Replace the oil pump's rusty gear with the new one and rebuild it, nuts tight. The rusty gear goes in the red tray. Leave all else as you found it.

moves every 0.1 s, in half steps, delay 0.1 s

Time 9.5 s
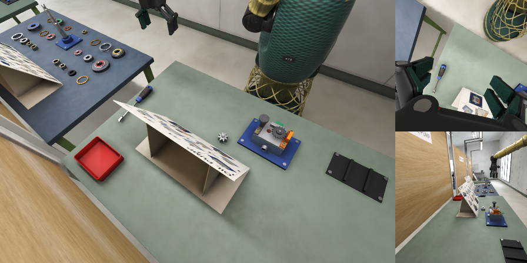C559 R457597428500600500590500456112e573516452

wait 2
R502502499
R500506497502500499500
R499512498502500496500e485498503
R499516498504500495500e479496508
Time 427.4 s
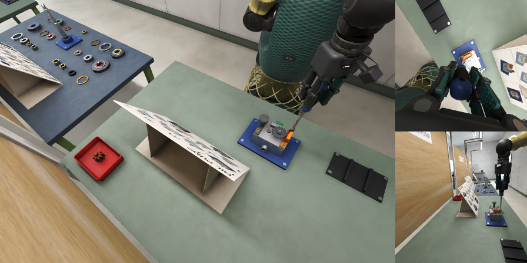C559 R571599335501600499401501486030e577517453

hold
hold
R501498502501490502500
R501498502501454502500
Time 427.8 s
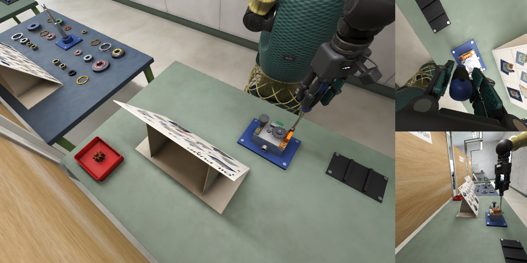C559 R571599335500600500401500485041e578517452

R500500500500416500500e430500502
R500500500500398500500
R500500500500396500500e407508498
R503498500502396499500
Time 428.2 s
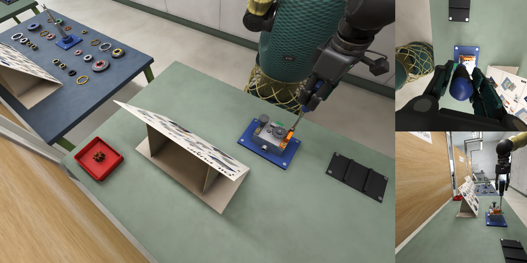C559 R571600335499600500428499430041e566517452

R500498500502396499500
R500500500500396497500e414520490
R503500500500396500500
R500500500500394500500e419528484
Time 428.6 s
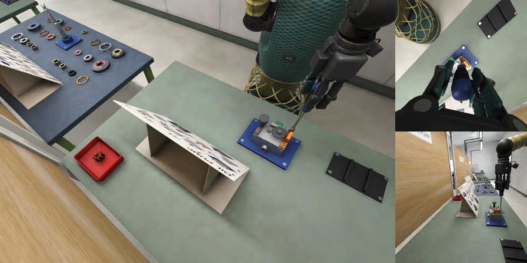C559 R571599335500600500499500400041e547520451

R502500499502396499500
R499500498502396499500e427536481
R500500500500396500500
R501500502500396500500e436540480
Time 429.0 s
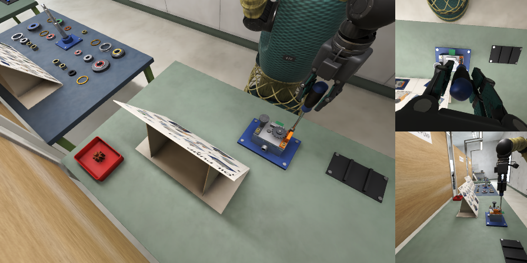C559 R571599334499600500570500429041e531527447

R503500500502396499500
R499500498502396499500
R500500500500396500500e449542477
R503498500500394500500
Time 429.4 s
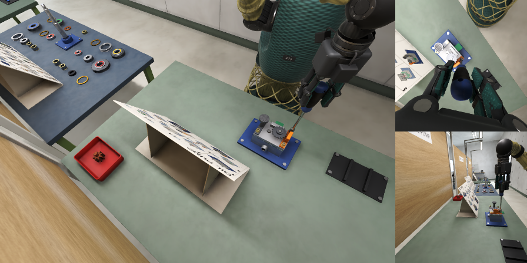C559 R571599334500600500600500500041e518535443

R500500500501394502500e457544474
R500500500501396502500
R500502500502396499500e464544477
R503500500502396499500
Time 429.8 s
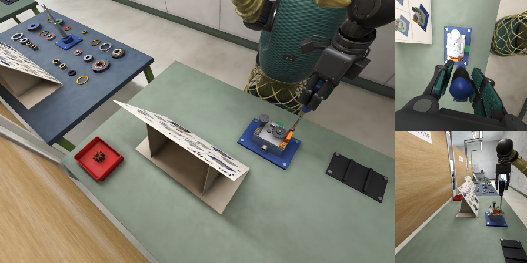C559 R571599335499600500570501571041e509544438

R500500500500396500500e469544478
R500500500500396500500
R500502500500396500500e475544476
R502500499501396502500
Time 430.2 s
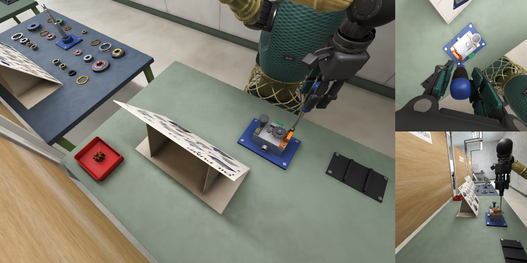C559 R571599335500600500499500600041e502554433

R502500499501396502500e481542477
R501498502500394500500
R500500500500402500500e483538480
R500500500500440500500
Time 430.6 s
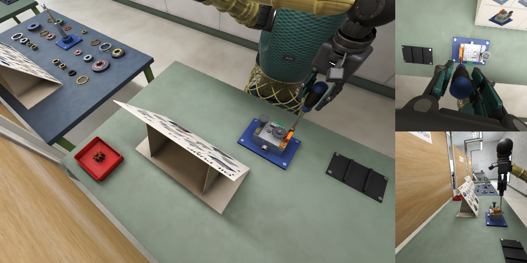C559 R571599335500600499428500570041e498562428

R503502500501478502500
hold
hold
R500500500502502499460
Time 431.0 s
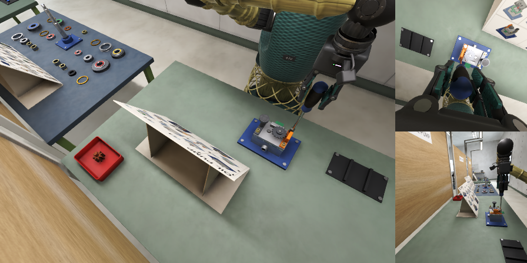C559 R571599335499600500417499555041e497565426

R500500500500500500460
R500498500500500500460
R500498500500500500469
R500498500500508500500
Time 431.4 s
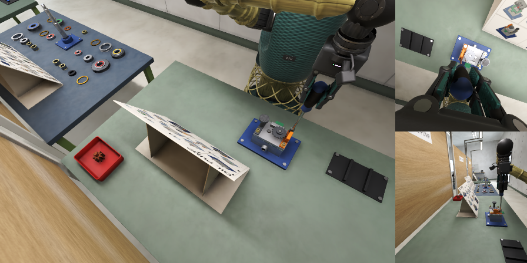C559 R571599335499600500417500556030e497565426

R502500499500544500500e506486508
R503500500500584500500
R503500500498602501500e515464521
R501498502497604500500
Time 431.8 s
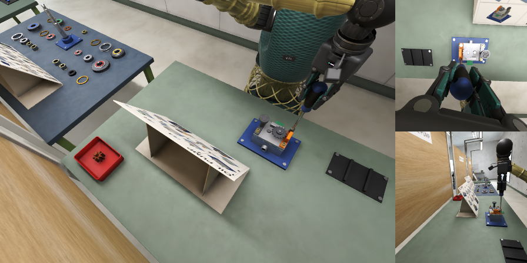C559 R571600335500600500447499585030e499562428

R500498500499604498500e516462523
R500500500498604501500
R502500499498604501500e525458521
R502500499498606501500
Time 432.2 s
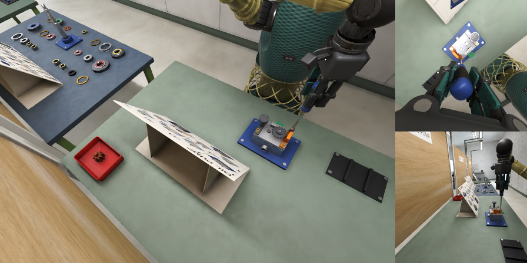C559 R571600335500600500523500597030e503553433

R499500498498606501500e532458521
R500500500500604503500
R500500500500604503500e538456522
R500500500500604503500
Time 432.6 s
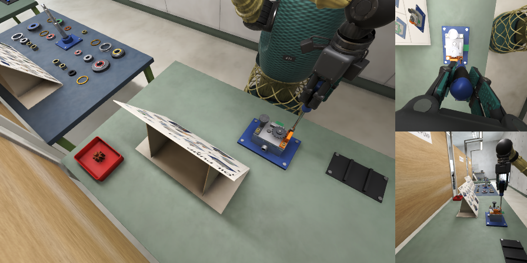C559 R571599335501600500585499552030e509544438

R500500500500604503500e548456522
R500500500500606503500
R500500500501606502500e554458520
R500500500502604503500
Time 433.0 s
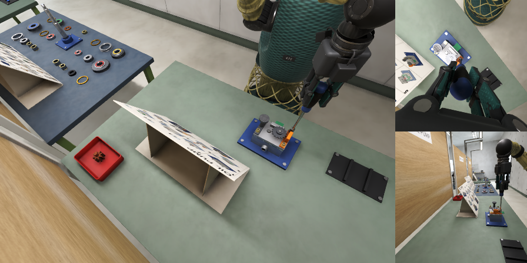C559 R571599335501600499597499475030e518535443

R501500502502604503500e563460516
R501500502502604503500
R501502502502604503500e572464515
R500502500502604503500
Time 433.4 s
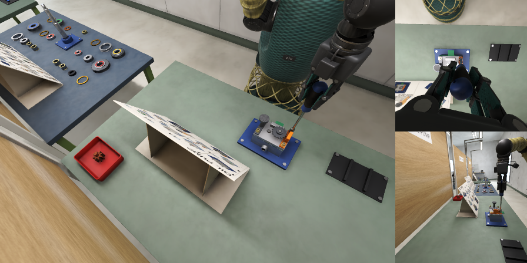C559 R571599335501600499551499414030e530527447

R500502500502604503500e580470511
R500502500502606503500
R500502500502604503500e587478508
R501502502502604503500
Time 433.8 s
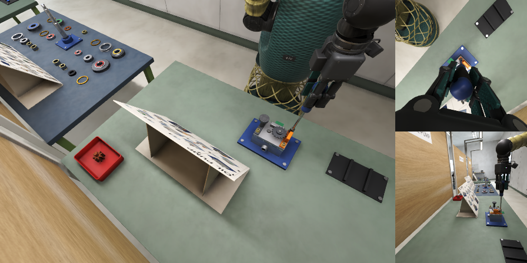C559 R571599334501600499474499403030e546520451

R501502502502604503500e591486503
R501502502502604503500
R500502500504604502500e592496498
R501502502504598502500
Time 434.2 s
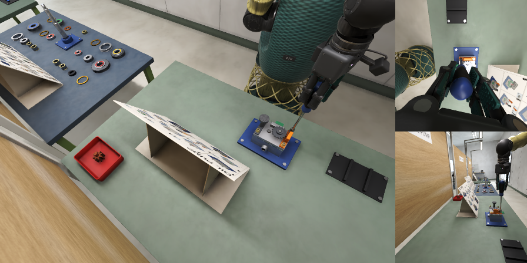C559 R571599334501600499413500450030e565517453

R501502502501560502500
R501502502501520502500
hold
hold
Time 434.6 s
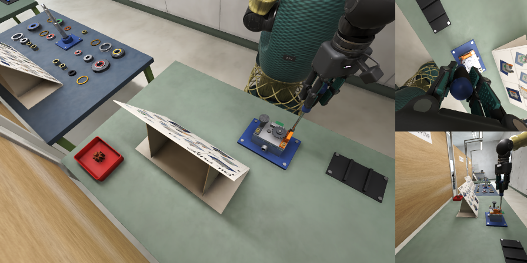C559 R571599334500600499401500485030e577517453

R501502502501500502512
hold
hold
hold
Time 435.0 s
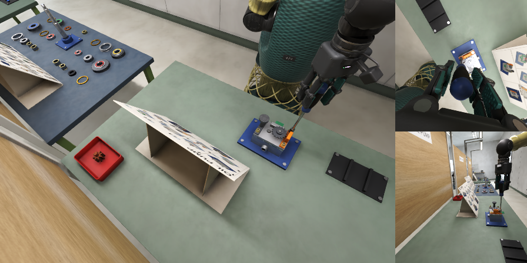C559 R571599335500600499401500486042e578517453

R500500500
R500502500
R500504500500476500500
R503502500500434500500e437500501
R500500500502404499500
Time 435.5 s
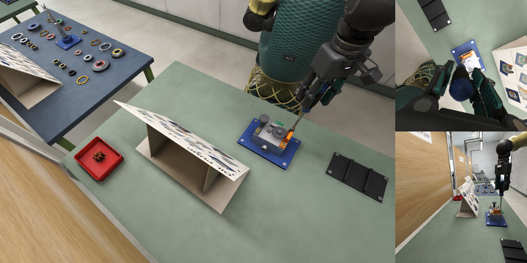C559 R571600335500600500402500479042e576517452

R497498500502396499500
R500500500499396498500e410510496
R503500500499396498500
R498500501500396500500e411520490
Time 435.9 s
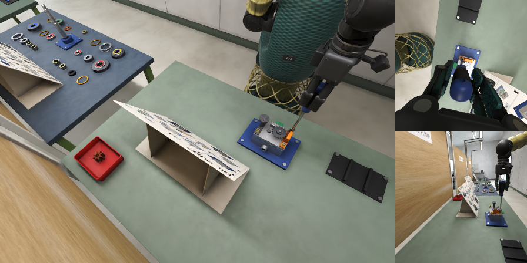C559 R571600335500600500443500418042e557518452

R502500499500396500500
R502498499500396500500
R501498502500394500500e424530483
R501500502502394499500
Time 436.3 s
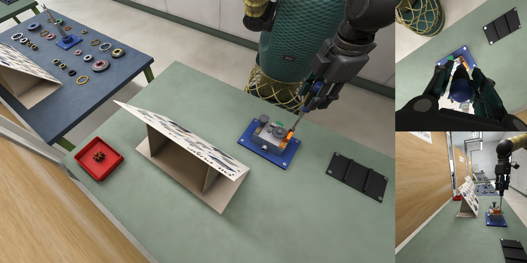C559 R571600335499600499518500402042e540523449

R499502498502396499500e430538479
R502500499500396500500
R503498500500396500500e439542480
R501498502500396500500
